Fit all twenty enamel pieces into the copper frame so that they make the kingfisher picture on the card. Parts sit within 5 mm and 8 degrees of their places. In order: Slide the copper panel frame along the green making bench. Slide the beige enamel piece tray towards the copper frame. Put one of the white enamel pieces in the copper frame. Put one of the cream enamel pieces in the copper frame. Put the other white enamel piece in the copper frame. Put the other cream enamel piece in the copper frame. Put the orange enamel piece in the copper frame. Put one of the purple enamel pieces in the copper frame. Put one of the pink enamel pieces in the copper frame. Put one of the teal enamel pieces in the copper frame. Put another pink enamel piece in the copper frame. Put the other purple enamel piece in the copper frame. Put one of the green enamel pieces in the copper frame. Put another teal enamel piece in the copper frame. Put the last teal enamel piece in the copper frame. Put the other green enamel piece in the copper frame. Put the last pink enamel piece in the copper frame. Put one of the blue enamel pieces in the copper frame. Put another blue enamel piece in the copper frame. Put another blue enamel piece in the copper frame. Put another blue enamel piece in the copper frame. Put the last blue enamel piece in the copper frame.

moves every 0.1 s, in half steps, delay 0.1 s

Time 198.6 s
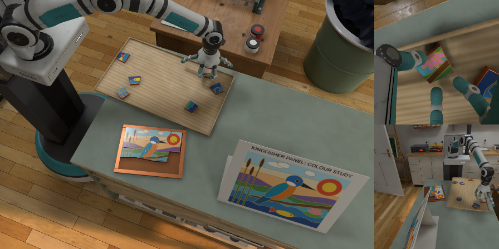C565 R531771447500600500493500400048t500465647i612464629m519526647r483523647l388464629e439663442

R498500500
hold
hold
Rt500510501m497495501r503496501
Rt500509502
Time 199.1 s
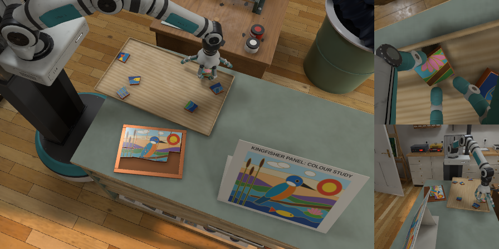C565 R531772447500600500493500400047t500466647i612464629m519526647r483523647l388464629e439663442

Rt500510500m496495500r504495500
Rt500511499m495494499r504494499
Rt500513498m495493498r505493498
Rt500513497m495492498r505492498
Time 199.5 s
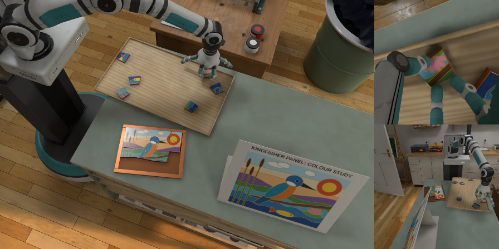C565 R531771447500600500493500400034t500476648i612464629m516522648r486520648l388464629e439663442

Rt500516494m495490496r506490496
Rt500517491m496488495r505489495
Rt500516491m497487495r504488495
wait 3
R497486497
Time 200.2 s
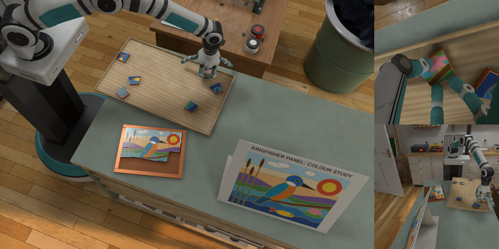C565 R531771447500600500493500400033t500477649i612464629m514523649r487520649l388464629e439663442

R495470495500498500500
R493464486500488500500
R486472470500474500500
R478480444502454500500
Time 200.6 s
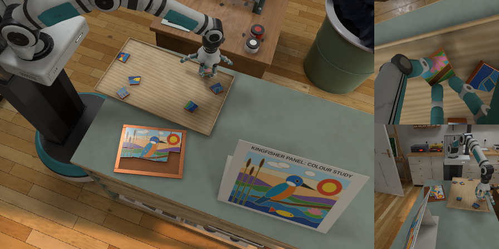C565 R530766444500600500503500400033t500477648i612464629m514523649r487520649l388464629e437659440

R473486422502434500500
R468492408500422500500
R467496404500416500500
R465496404500416500500
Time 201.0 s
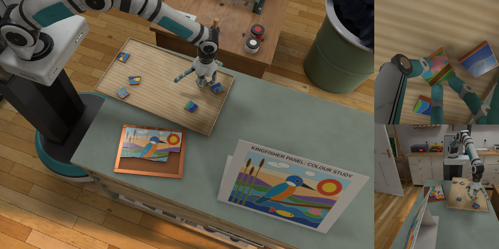C565 R523764425500600500557500418033t500477648i612464629m514523649r487520649l388464629e434652432

R465496404500416500500
R465498404500414500500
R467498402500414500500
R465498404500416500500
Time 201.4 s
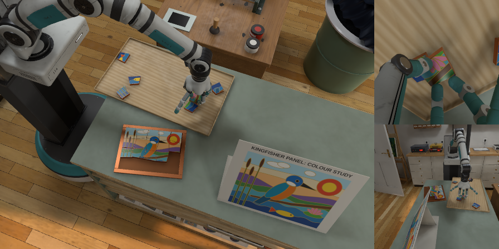C565 R516764404500600500595500469033t500477648i612464629m514523649r487520649l388464629e430649422

R465498404500416500500
R465498404498414500500
R467496404498414500500
R467496404500416500500
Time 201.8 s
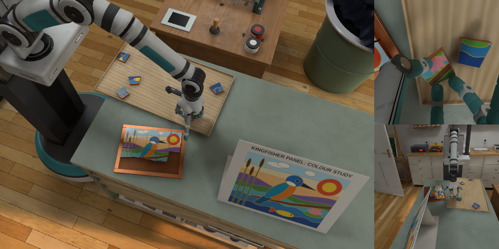C565 R509764382500600500594500533033t500477648i612464629m514523649r487520649l388464629e427648412

R465498402500416500500
R465500402500414500500
R465500404500414500500
R466502408498418500500
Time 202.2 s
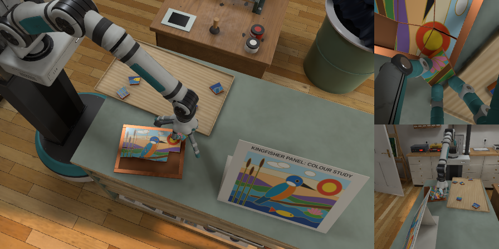C565 R503764363500600501562500579033t500477648i612464629m514523649r487520649l388464629e425649404

R471504415498424500500
R476506429500436500500
R481510450500456500500
R488508471498474500500
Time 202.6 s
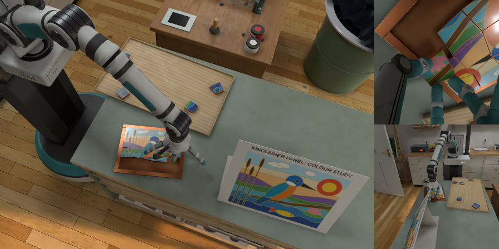C565 R496766345499600501511499599033t500477648i612464629m514523649r487520649l388464629e422654394

R494502488498488500500
hold
hold
hold
hold
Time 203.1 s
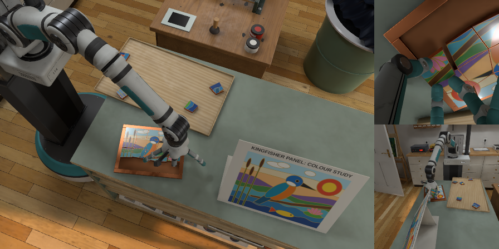C565 R496767344499600500506500600033t500477648i612464629m514523649r487520649l388464629e422655394

hold
R498498501
hold
R500498502
hold
R498498501
hold
R496500499500498498500
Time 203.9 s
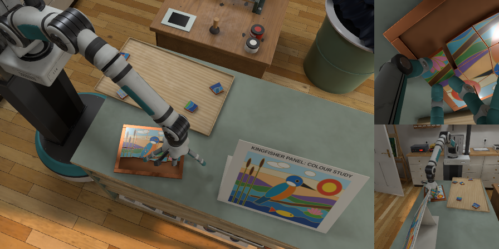C565 R496767344499600500506500600033t500477648i612464629m514523649r487520649l388464629e422655394

R497504497
R497508497500498500500
R498510500
R495508505
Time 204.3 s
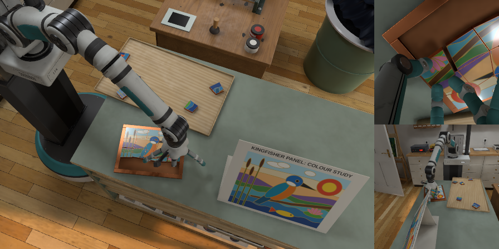C565 R496769343500600500504500600033t500477648i612464629m514523649r487520649l388464629e422656393

R492504508
R492500506
R495500505
R497502503
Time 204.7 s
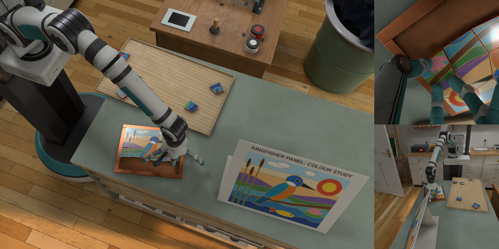C565 R495770345500600500504500600033t500477648i612464629m514523649r487520649l388464629e422655394

R499506504
R501506502
R504502501
Rt500504497m499494497r501496497
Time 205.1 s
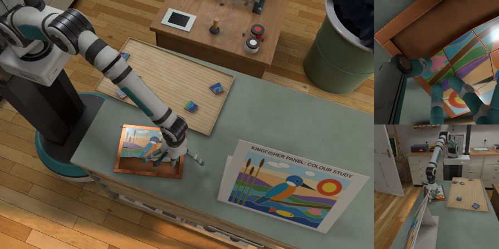C565 R495771345500600500504500600032t500477649i612464629m514522649r487520649l388464629e422656394

Rt500506496m499492497
R500500502t500508494m500490496r501495497
Rt500512492m499488495r502493496
Rt500505495m501492497r496502499
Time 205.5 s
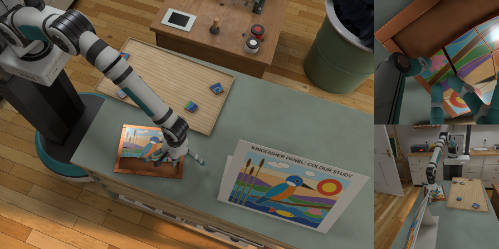C565 R495771345500600500504500600032t500475647i612464629m514521648r487519647l388464629e423656394

Rt500493497m502494497r495503499
Rm503496498r495504499
Rt500492498m501500499r496507501
Rt500486501m500506501
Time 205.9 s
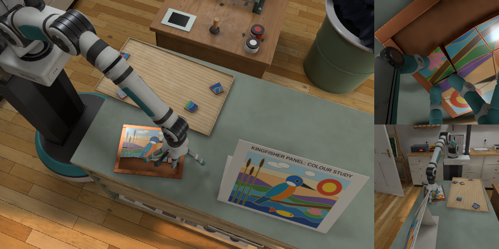C565 R496771345500600500504500600038t500469644i612464629m517517646r483522646l388464629e423656394

Rt500491502m500507501
Rt500496503m501505501
Rr500501500
Rm501502500
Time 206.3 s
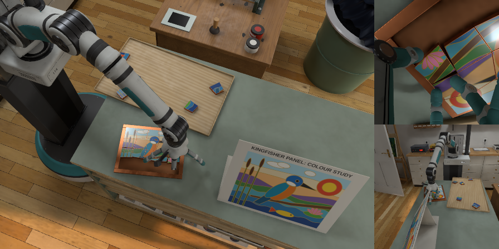C565 R495771345500600500504500600051t500460647i612464629m517523647r481526647l388464629e423656394

Rt500501500
hold
hold
R498488500
R495478503
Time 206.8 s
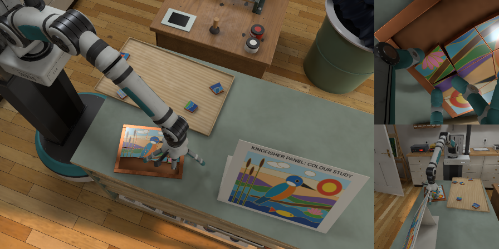C565 R495771345500600500504500600052t500461647i612464629m518525647r481527647l388464629e423656394

R487470513500496500500
R477468529500492500500
R459472552500484500500
R442480571500478500500
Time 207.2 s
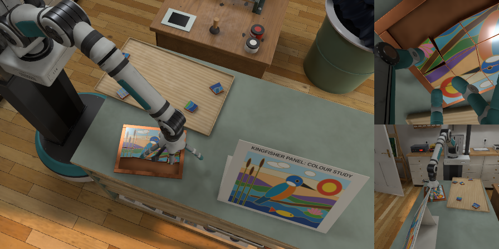C565 R490765351500600500497500600052t500461647i612464629m518525647r481527647l388464629e418646398

R431488585500474500500
R425494591500470500500
R424498595502470500500
R425498593502472500500
